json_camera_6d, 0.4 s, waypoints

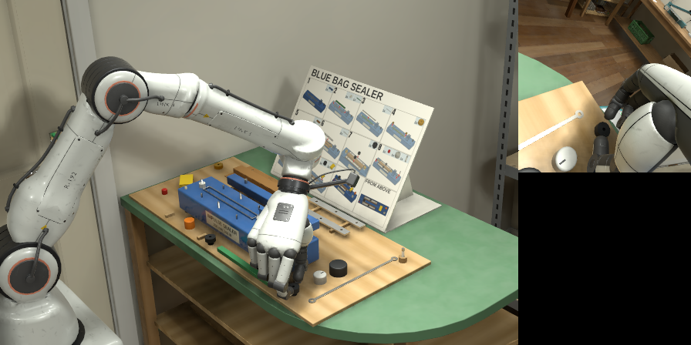R 66 235 1642, 5 91 42, -39 41 -83, 17, tips 24 40 155, 25 93 156, 9 62 105, -14 57 94, -30 55 84. Base. Camera 960, -5 -90 -44
{"arm": {"position": [0.066, 0.235, 1.642], "rotation": [0.920, 0.123, -0.372, -0.389, 0.406, -0.827], "gripper": 0.017, "thumb": [0.024, 0.040, 0.155], "index": [0.025, 0.093, 0.156], "middle": [0.009, 0.062, 0.105], "ring": [-0.014, 0.057, 0.094], "little": [-0.030, 0.055, 0.084]}, "base": [0.000, 0.000, 0.000]}

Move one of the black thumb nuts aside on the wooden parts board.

{"arm": {"position": [0.067, 0.241, 1.646], "rotation": [0.920, 0.123, -0.372, -0.389, 0.408, -0.826], "gripper": 0.017, "thumb": [0.024, 0.039, 0.155], "index": [0.025, 0.094, 0.156], "middle": [0.009, 0.062, 0.105], "ring": [-0.014, 0.057, 0.094], "little": [-0.030, 0.055, 0.084]}, "base": [0.000, 0.000, 0.000]}
